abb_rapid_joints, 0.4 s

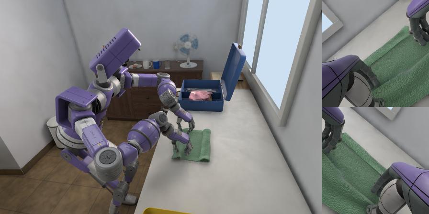R joints 102 45 -77 120 43 -79 65, 522 -96 31, 0 0 -100, 99 15 0, 27, tips 15 25 124, 21 68 125, 4 68 125, -13 68 122. L joints 107 40 -83 119 44 -81 72, 519 70 31, -1 0 -100, -99 12 1, 28, tips 15 -26 124, 21 -68 125, 4 -69 126, -12 -68 122. Torso joints 341. Base. Camera 631 -801 690, -24 84 -49, 97 23 -7
T_ROB_R: MoveAbsJ [101.9,44.9,-77.1,119.9,43.2,-79.3,65.4], vmax, fine, tool0;
T_ROB_R: g_MoveTo 27.3;
T_ROB_R: Set_thumb [15.2,25.4,124.3];
T_ROB_R: Set_index [20.8,67.6,125.4];
T_ROB_R: Set_middle [4.2,67.8,125.1];
T_ROB_R: Set_ring [-12.9,68.3,121.9];
T_ROB_L: MoveAbsJ [106.7,40.4,-82.8,118.8,43.7,-80.9,72.2], vmax, fine, tool0;
T_ROB_L: g_MoveTo 27.6;
T_ROB_L: Set_thumb [15.1,-25.5,123.9];
T_ROB_L: Set_index [21.0,-67.8,125.1];
T_ROB_L: Set_middle [4.1,-68.6,125.7];
T_ROB_L: Set_ring [-12.1,-68.3,121.8];
Set_torso [340.7];
Set_base [0.0,0.0,0.0];

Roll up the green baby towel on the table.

T_ROB_R: MoveAbsJ [101.9,46.1,-76.2,123.8,44.0,-81.5,67.1], vmax, fine, tool0;
T_ROB_R: g_MoveTo 27.0;
T_ROB_R: Set_thumb [15.2,25.6,124.3];
T_ROB_R: Set_index [20.6,67.6,125.6];
T_ROB_R: Set_middle [4.2,67.6,125.1];
T_ROB_R: Set_ring [-12.7,68.5,121.8];
T_ROB_L: MoveAbsJ [106.6,41.3,-82.3,123.3,43.0,-83.5,74.6], vmax, fine, tool0;
T_ROB_L: g_MoveTo 27.4;
T_ROB_L: Set_thumb [15.2,-25.7,123.9];
T_ROB_L: Set_index [21.0,-68.0,125.0];
T_ROB_L: Set_middle [4.0,-69.3,125.4];
T_ROB_L: Set_ring [-12.1,-68.5,121.8];
